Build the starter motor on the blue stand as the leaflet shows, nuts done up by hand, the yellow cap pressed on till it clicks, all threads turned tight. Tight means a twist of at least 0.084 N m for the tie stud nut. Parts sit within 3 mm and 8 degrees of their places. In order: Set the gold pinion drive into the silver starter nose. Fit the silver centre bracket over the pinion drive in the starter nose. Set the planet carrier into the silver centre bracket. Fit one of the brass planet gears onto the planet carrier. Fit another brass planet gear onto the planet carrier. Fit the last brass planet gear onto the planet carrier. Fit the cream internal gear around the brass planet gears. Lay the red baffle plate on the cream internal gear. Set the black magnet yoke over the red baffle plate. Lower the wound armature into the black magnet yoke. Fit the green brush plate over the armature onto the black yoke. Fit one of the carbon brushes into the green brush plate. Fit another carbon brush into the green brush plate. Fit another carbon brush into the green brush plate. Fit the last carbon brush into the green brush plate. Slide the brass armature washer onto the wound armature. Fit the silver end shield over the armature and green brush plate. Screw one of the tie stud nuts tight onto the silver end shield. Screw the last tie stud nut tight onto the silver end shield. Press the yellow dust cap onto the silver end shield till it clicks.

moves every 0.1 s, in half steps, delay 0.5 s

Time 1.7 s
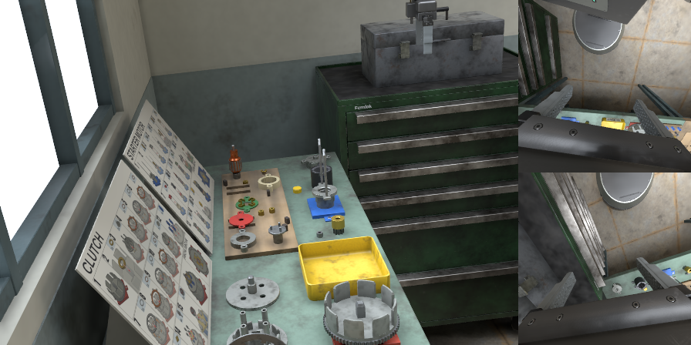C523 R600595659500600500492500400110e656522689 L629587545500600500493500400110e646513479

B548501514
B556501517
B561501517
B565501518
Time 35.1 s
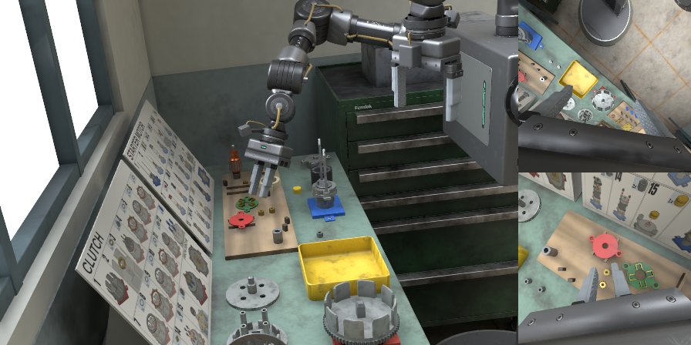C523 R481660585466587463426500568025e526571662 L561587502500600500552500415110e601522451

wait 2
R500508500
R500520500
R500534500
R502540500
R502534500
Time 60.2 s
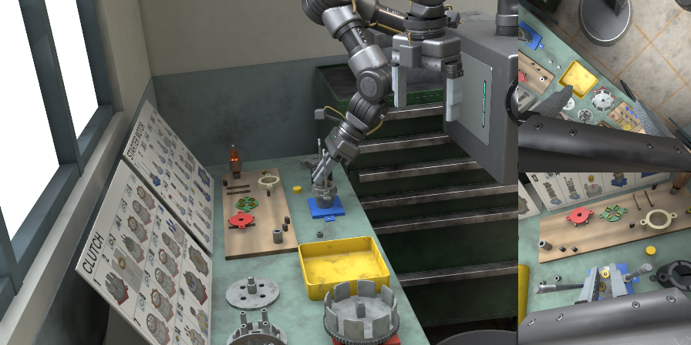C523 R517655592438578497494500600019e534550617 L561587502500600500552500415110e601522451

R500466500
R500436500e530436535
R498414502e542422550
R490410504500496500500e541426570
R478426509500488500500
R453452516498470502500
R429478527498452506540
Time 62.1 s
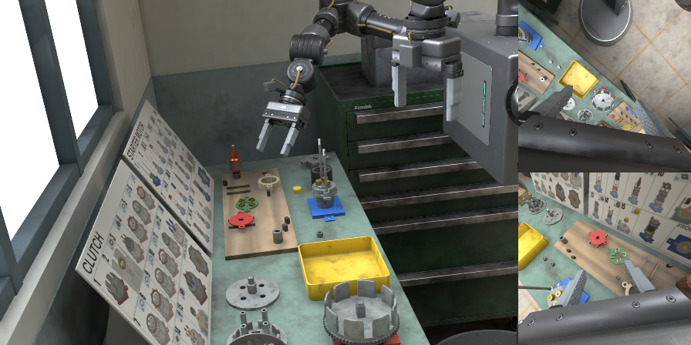C523 R490643613462571441416500554069e550576704 L561587502500600500552500415110e601522451

R505534512496472500500
R504516504498486500500
R502506500
R500500500
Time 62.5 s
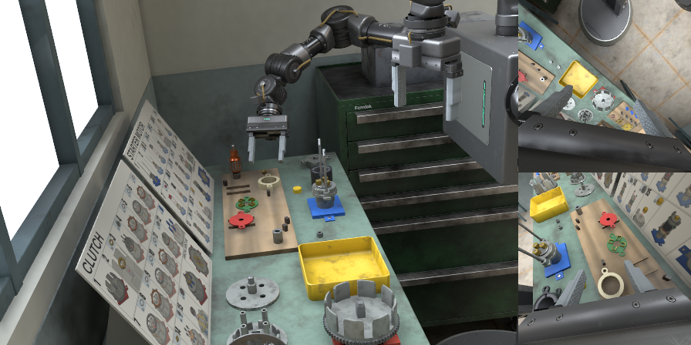C523 R487654625490566426401500513069e550583706 L561587502500600500552500415110e601522451

hold
hold
hold
hold
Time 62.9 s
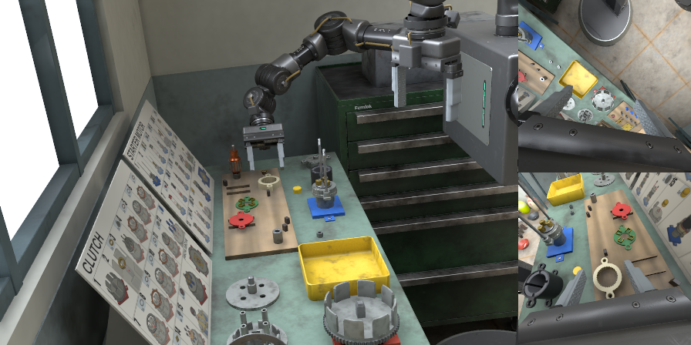C523 R488660628503564423400500496069e545587702 L561587502500600500552500415110e601522451

R500508500
R502520498
R502534498
R502542500
R500536500
R500526500
hold
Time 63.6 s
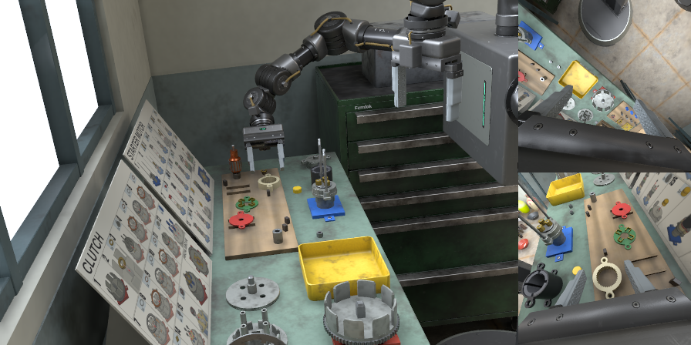C523 R488661628503564423400500496069e545588701 L561587502500600500552500415110e601522451

hold
hold
R502500500500500500460
R500500500500500500460
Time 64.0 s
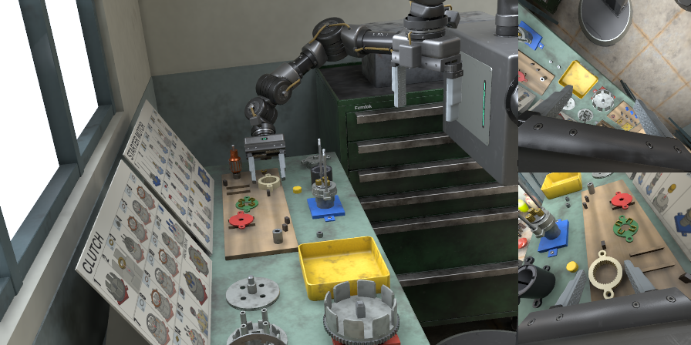C523 R488668628503564423400500496069e544591701 L561587502500600500552500415110e601522451

R500500500500500500460
R500500500500500500460
R502500500500500500490
R502500500500500500490
R500500500502500500490
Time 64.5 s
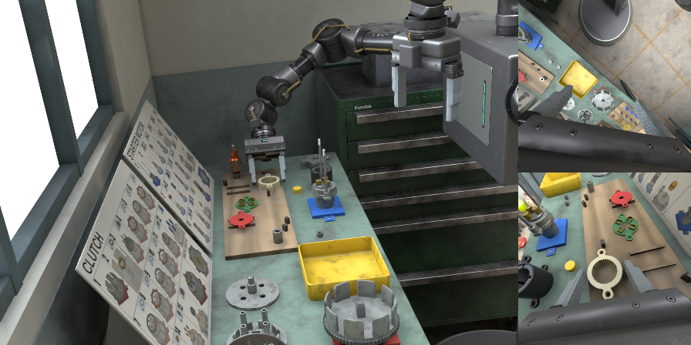C523 R488669628503564423400500496065e544592700 L561587502500600500552500415110e601522451

hold
hold
R500500500
hold
hold
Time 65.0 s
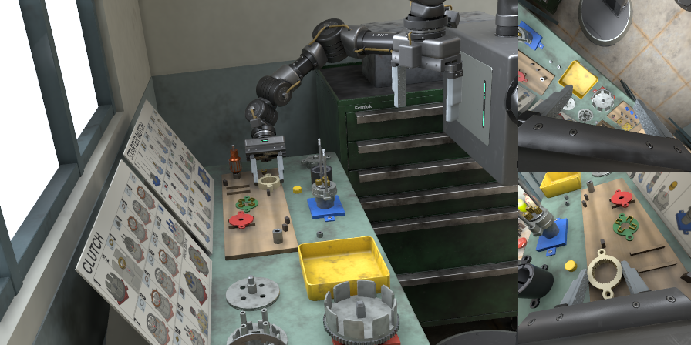C523 R488669628503564423400500496058e544592700 L561587502500600500552500415110e601522451

hold
R500484500
R500462498
R506428494
R513404485
R529394469e525438517
R544400454
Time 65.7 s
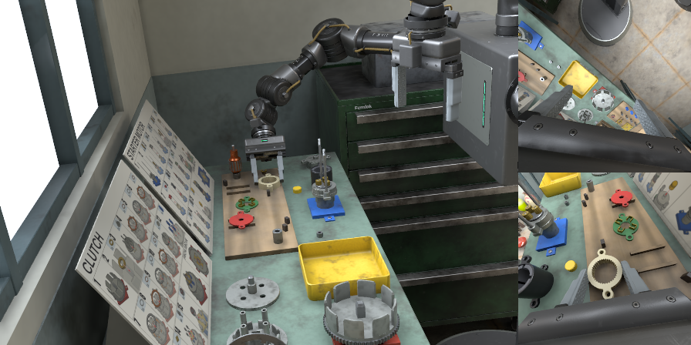C523 R488668628503565424400500496058e544591700 L561587502500600500552500415110e601522451

R555410441
R561414435498498498500
R565422431
R569428427
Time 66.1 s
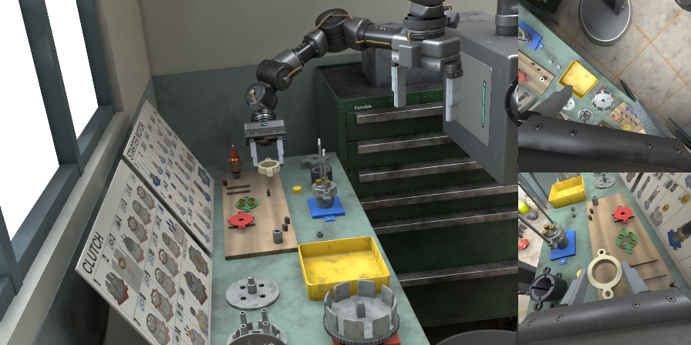C523 R491651625502565424400499496058e547582703 L561587502500600500552500415110e601522451

R570436423500498500500
R572444420e497466486
R572464424e491474482
R565486433498498500500e485486479
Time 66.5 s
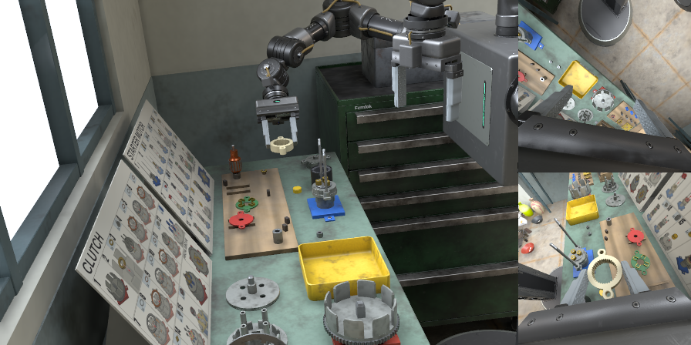C523 R502634613503565424400500496058e551574706 L561587502500600500552500415110e601522451

R542508456
R521520477
R508518494
hold
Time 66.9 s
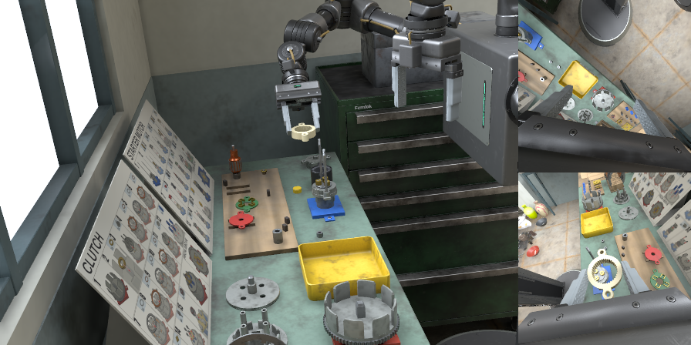C523 R517624598503565424400500495058e551568703 L561587502500600500552500415110e601522451

hold
hold
hold
hold
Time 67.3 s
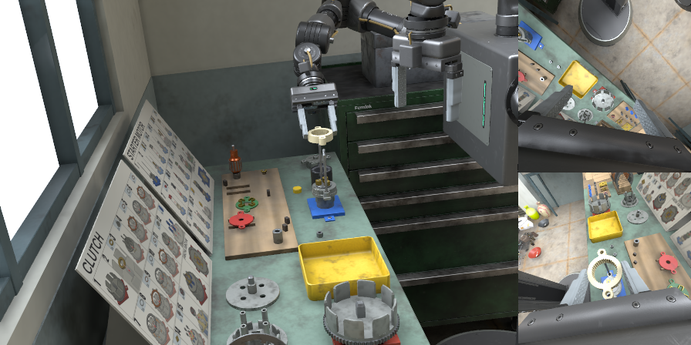C523 R522626592504564423400500494058e549569701 L561587502500600500552500415110e601522451

hold
R500504500
R500508500
R500514500
R500522500
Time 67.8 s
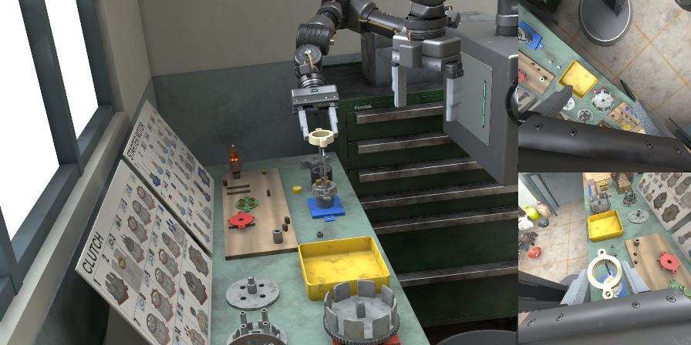C523 R523627592504564423400500494058e549569701 L561587502500600500552500415110e601522451

R500540500
R500560500
R500576500
R500582500e484542495
R500576500e484538491
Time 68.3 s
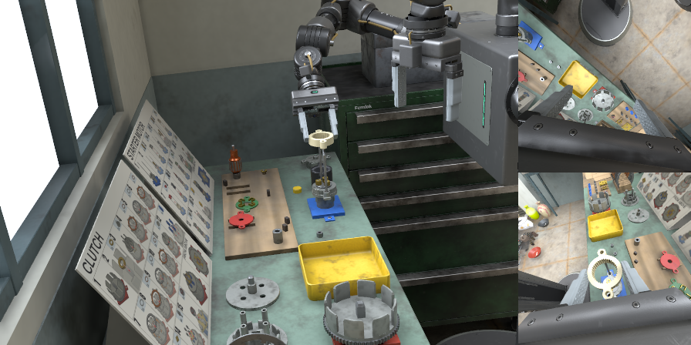C523 R523628592504564423400500494058e548570701 L561587502500600500552500415110e601522451

R500564502
R500548502
R502534500
R500524500
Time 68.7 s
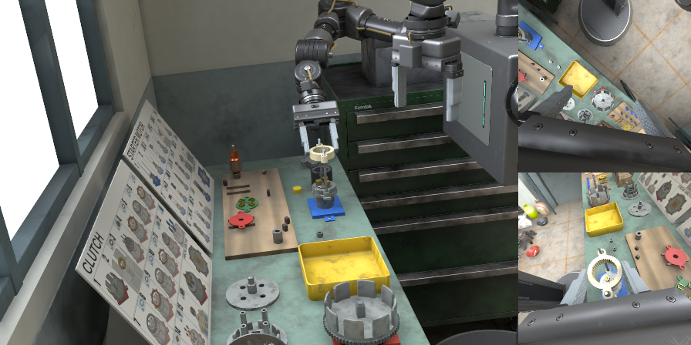C523 R523641592504564423400500494058e545578700 L561587502500600500552500415110e601522451

R500518500
R500510500
hold
hold
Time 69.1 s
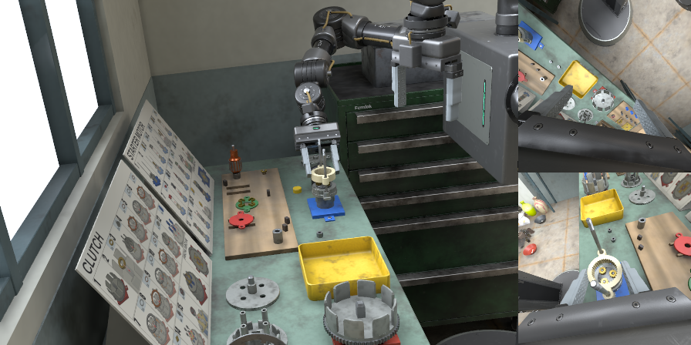C523 R523653592504564423400500494058e543584699 L561587502500600500552500415110e601522451

hold
hold
R500500500500498500510
R500500500500500500506
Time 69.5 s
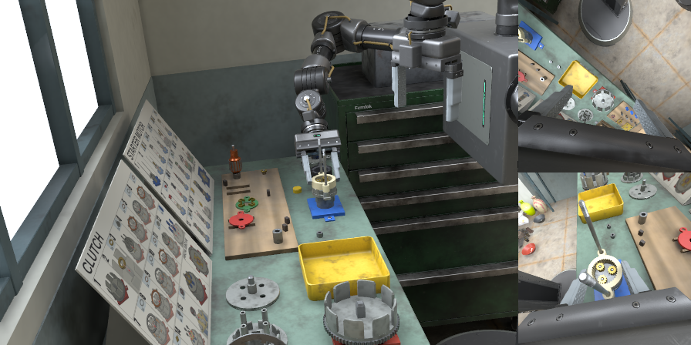C523 R523656592504564423400500494058e543586699 L561587502500600500552500415110e601522451

R500500500500500500500
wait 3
R500484500
R500464500500502500500
R492432500502512500500
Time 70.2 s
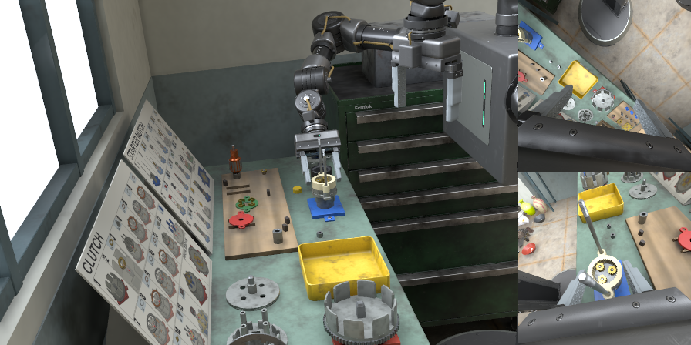C523 R522656592504564423400500494064e543586699 L561587502500600500552500415110e601522451

R480410501506524500500e518434507
R454404500510544500500e514418491
R428416497514560497500
R402446495516570495500
R385478492518572493536
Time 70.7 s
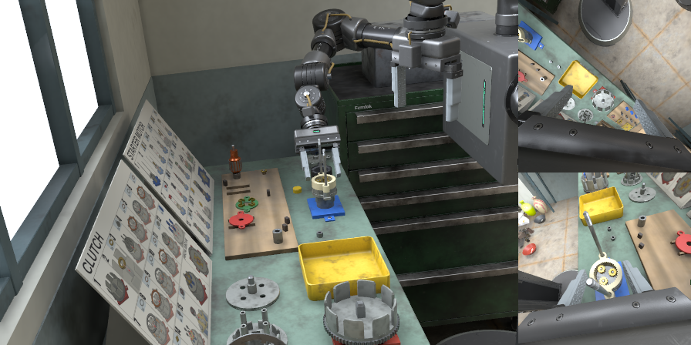C523 R522649592502564424400500497064e544582700 L561587502500600500552500415110e601522451

R377512486516574491500
R383534482516574491500e440468375
R395554475514574489500e437482359
R404564471511574487500e441500347
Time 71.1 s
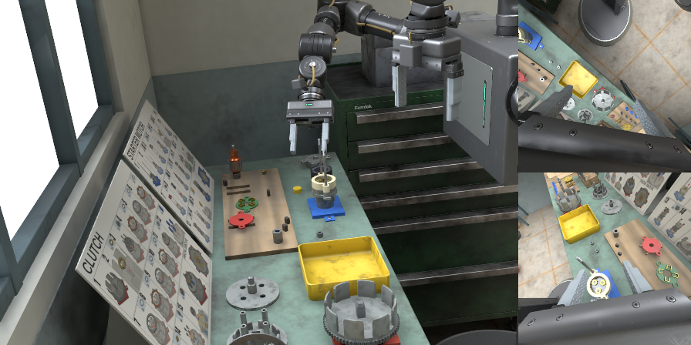C523 R509633591477571433405500533064e544567695 L561587502500600500552500415110e601522451

R416578464509574486500e444522339
R428582461509572486500
R444576461507564486500
R460564466503554488500
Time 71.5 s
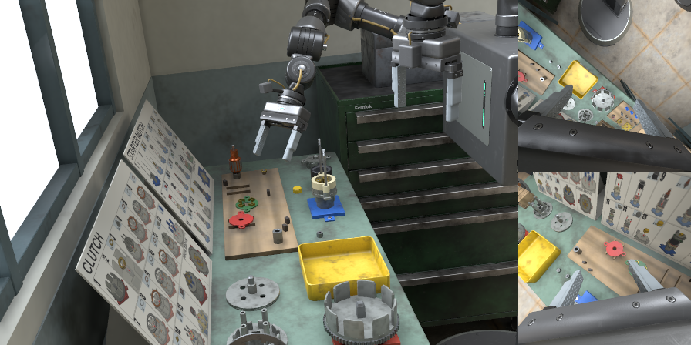C523 R487638588455579458432500574096e534560673 L561587502500600500552500415110e601522451

R477546475502538492500
R489532485502524496500
R496516492
R500508496500504498500
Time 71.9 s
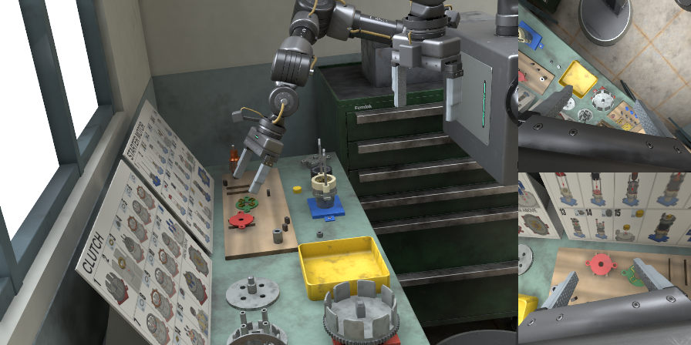C523 R472652580450585486474500597100e525566642 L561587502500600500552500415110e601522451

hold
R500500500500500500500
hold
hold
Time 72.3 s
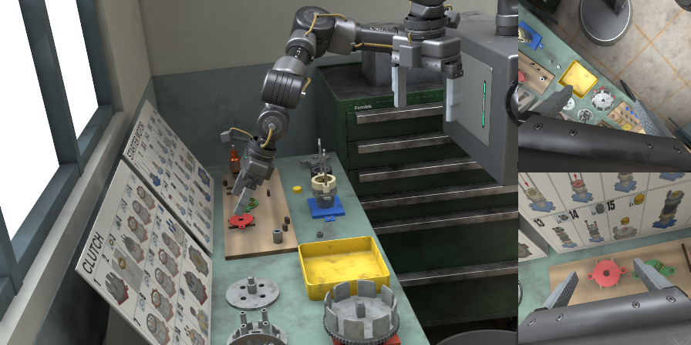C523 R469659577451587497493500600100e524572630 L561587502500600500552500415110e601522451

hold
R500510500
R500520500
R500536500
R500542500500498500500
R500538502
R500524502
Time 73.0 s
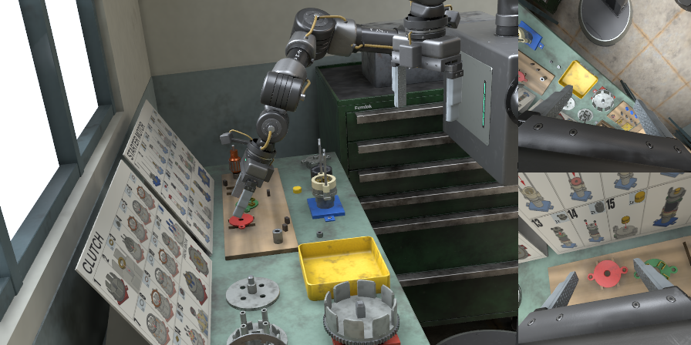C523 R468659576452587497493500600100e523573629 L561587502500600500552500415110e601522451

R500512500
hold
hold
R500500500500500500460
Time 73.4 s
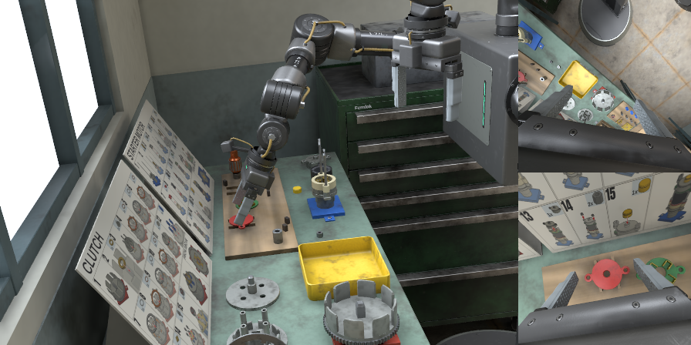C523 R468666576452588497493500600100e522578629 L561587502500600500552500415110e601522451

R500500500500500500460
R502500500500500500460
R502498500500500500490
R500498500500500500490
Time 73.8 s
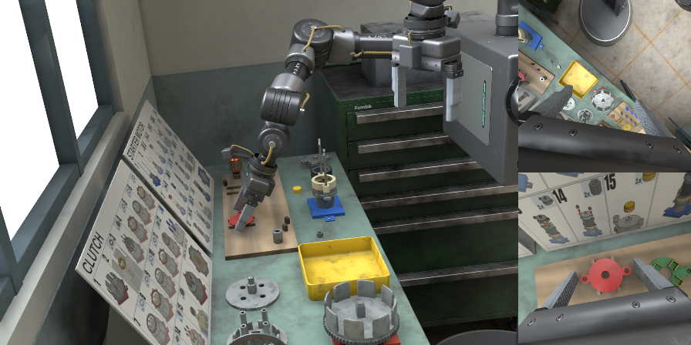C523 R468669576452587497493500600100e522579629 L561587502500600500552500415110e601522451

R500498500500500500490
R500500500
hold
hold
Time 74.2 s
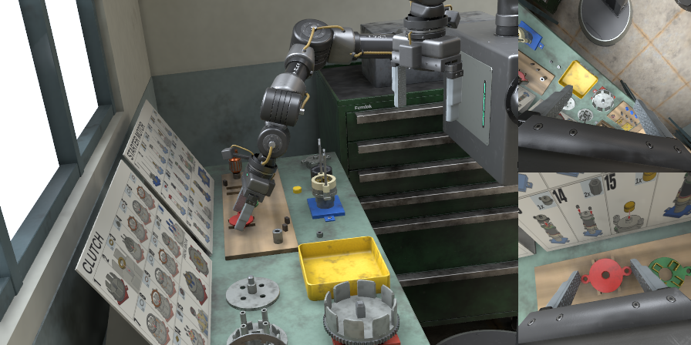C523 R468669576452587497493500600089e522579629 L561587502500600500552500415110e601522451

hold
hold
R502482502
R506462502
R522432507
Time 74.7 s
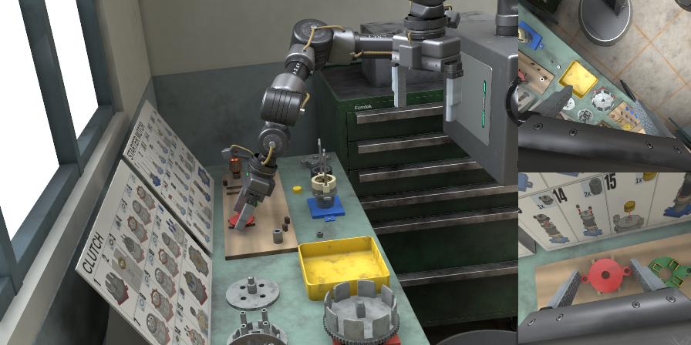C523 R468669576452588497493500600089e522579629 L561587502500600500552500415110e601522451

R543414512e515428525
R561404519e522416533
R575408522500502500500
R585414526
R589420526500502498500
R593424528e536424530
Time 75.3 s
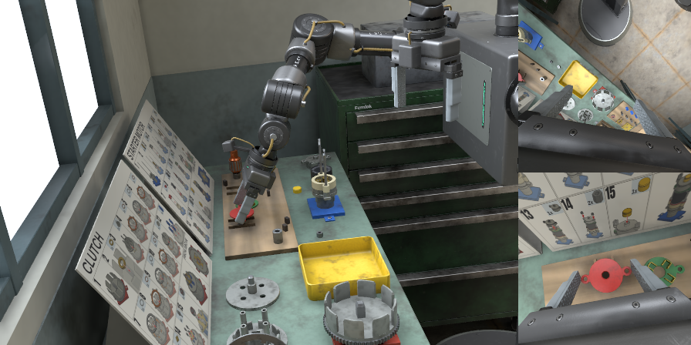C523 R471660577451587496492500600089e524570632 L561587502500600500552500415110e601522451

R596430529e549408520
R604436531e555410517
R606444531e555422515
R602462529
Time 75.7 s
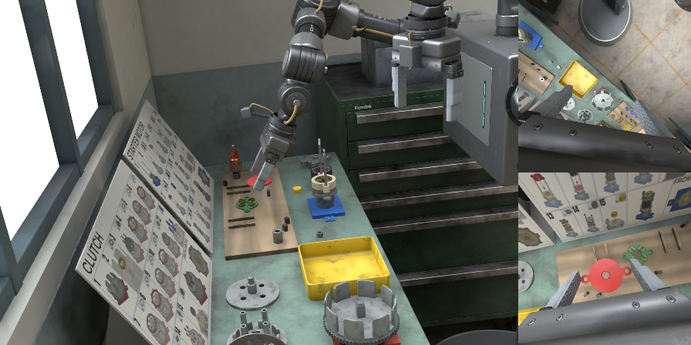C523 R486642582451587496493500600089e529555640 L561587502500600500552500415110e601522451

R589484528500502498500e542448500
R561506519e531462484
R533520510e515482479
R512518501e501498486
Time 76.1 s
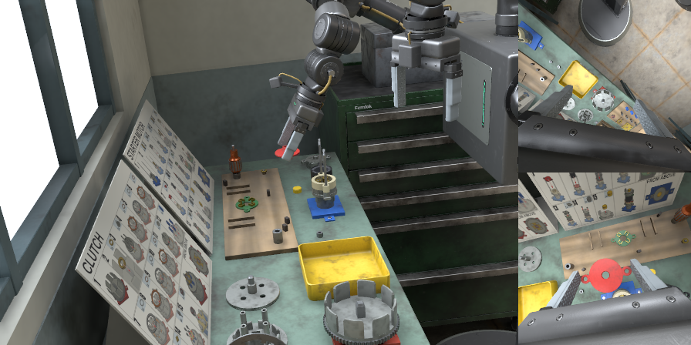C523 R505629587451587496493500600089e539539644 L561587502500600500552500415110e601522451

Re498504494
hold
R502498500500500500500
R502498500
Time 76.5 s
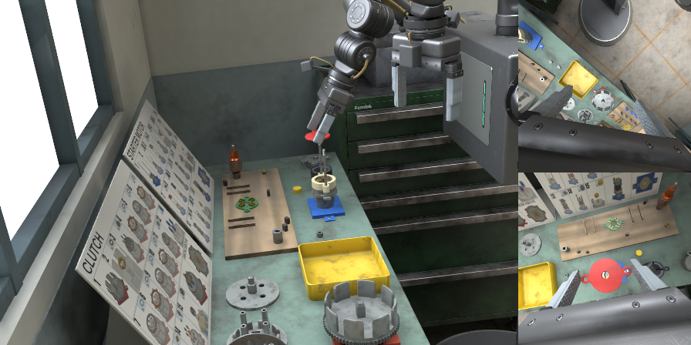C523 R520626592451587497494500600089e545531643 L561587502500600500552500415110e601522451

hold
hold
hold
R498506500502500500500
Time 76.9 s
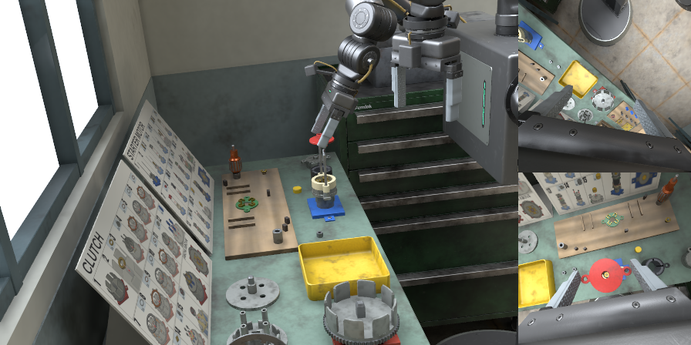C523 R521628592452588497494500600089e544531642 L561587502500600500552500415110e601522451

R498510500502500502500
R498516500
R498520500
R500536502
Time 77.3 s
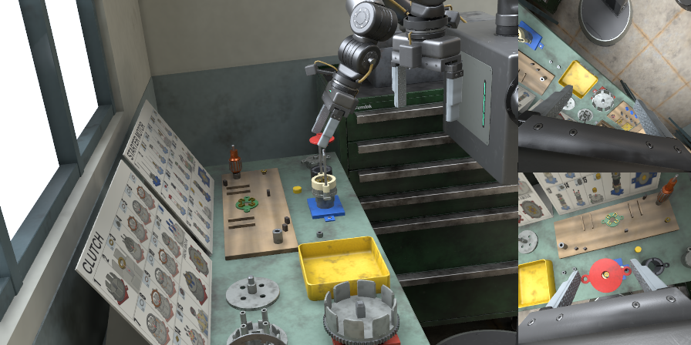C523 R521628592452588497494500600089e544531642 L561587502500600500552500415110e601522451

R500554502
R500568502
R500574500
R502570500
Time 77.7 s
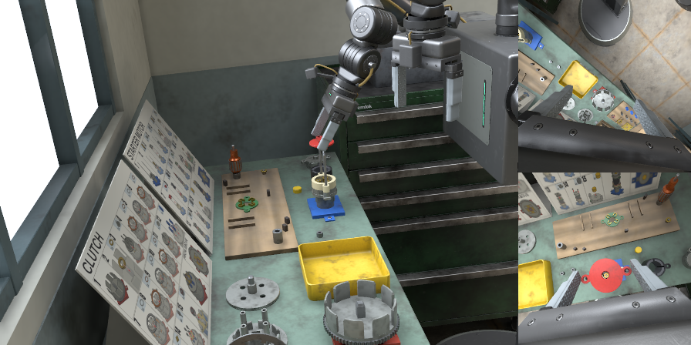C523 R520631592451587498494499600089e543533640 L561587502500600500552500415110e601522451

R502562500
R502542500
R500524500e493516488
R500510500
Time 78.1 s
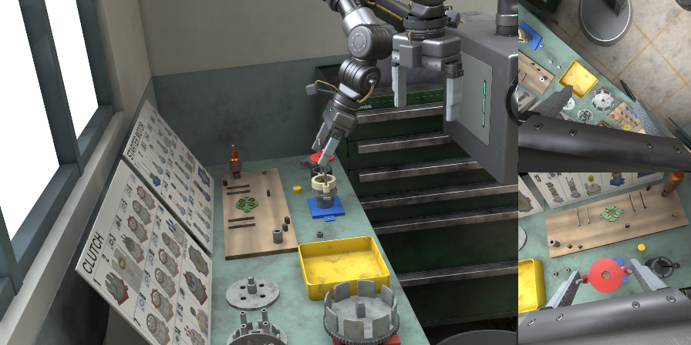C523 R520643592451587498494499600089e536542635 L561587502500600500552500415110e601522451

hold
hold
hold
hold
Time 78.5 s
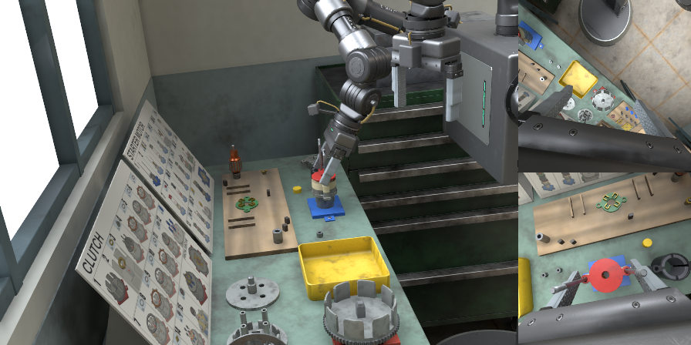C523 R520653592451587498494499600089e532550631 L561587502500600500552500415110e601522451

R500500502500500500510
R500500502500500500506
hold
R500500500
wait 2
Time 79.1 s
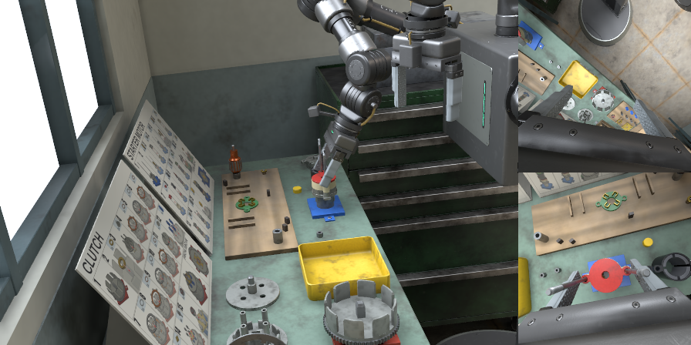C523 R520653592451587498494499600089e532550631 L561587502500600500552500415110e601522451

hold
hold
R502492500
R506482500500498500500
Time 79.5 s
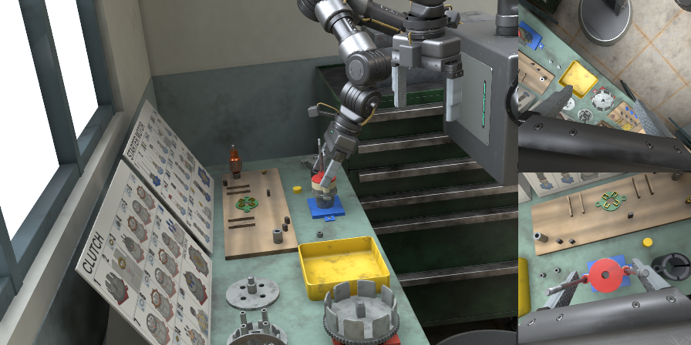C523 R520653592451587498494499600095e532550631 L561587502500600500552500415110e601522451

R526472501500492496500
R546466508502484490500
R555462527503470482500
R549466554505458474473
R526484583506448468500
R501504604510442465500e526546703
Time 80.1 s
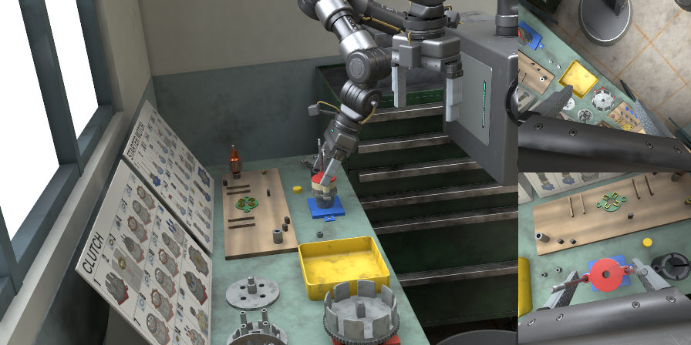C523 R521651592451587498493499600095e533547632 L561587502500600500552500415110e601522451

R479526611514438465500e526562669
R469538606518438467500e522558617
R470548586519444473500
R475550565519454479500
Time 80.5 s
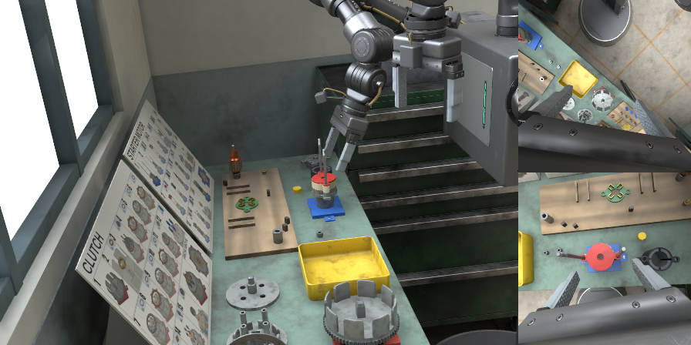C523 R531644599464593491472498596086e536545656 L561587502500600500552500415110e601522451

R484544541515466485500
R491532520510478492500
R498516506506488498500
R500506502502496500500
